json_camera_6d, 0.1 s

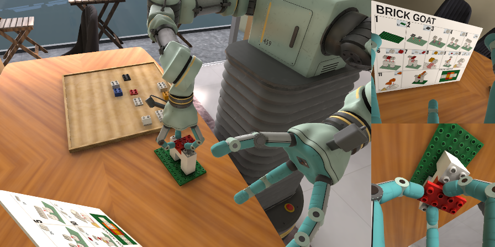R -19 59 706, -4 76 65, 83 -33 44, 32, tips 0 -22 131, 21 11 133, -23 12 133. L 88 102 343, -84 53 -8, -50 -83 -23, 142, tips 0 82 147, 71 -41 147, -71 -41 147. Base. Camera 1345, 4 -76 -65
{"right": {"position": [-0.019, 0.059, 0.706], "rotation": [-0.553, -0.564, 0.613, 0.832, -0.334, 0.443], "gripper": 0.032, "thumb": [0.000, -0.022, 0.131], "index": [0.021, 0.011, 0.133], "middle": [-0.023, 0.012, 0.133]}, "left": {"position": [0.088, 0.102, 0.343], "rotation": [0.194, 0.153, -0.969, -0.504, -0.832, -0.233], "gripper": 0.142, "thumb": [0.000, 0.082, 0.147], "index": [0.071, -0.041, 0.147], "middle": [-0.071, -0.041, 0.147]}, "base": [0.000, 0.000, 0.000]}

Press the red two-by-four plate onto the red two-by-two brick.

{"right": {"position": [-0.019, 0.061, 0.708], "rotation": [-0.553, -0.563, 0.614, 0.832, -0.342, 0.436], "gripper": 0.017, "thumb": [0.000, -0.020, 0.131], "index": [0.013, 0.008, 0.129], "middle": [-0.014, 0.010, 0.129]}, "left": {"position": [0.088, 0.102, 0.343], "rotation": [0.194, 0.153, -0.969, -0.504, -0.832, -0.233], "gripper": 0.142, "thumb": [0.000, 0.082, 0.147], "index": [0.071, -0.041, 0.147], "middle": [-0.071, -0.041, 0.147]}, "base": [0.000, 0.000, 0.000]}
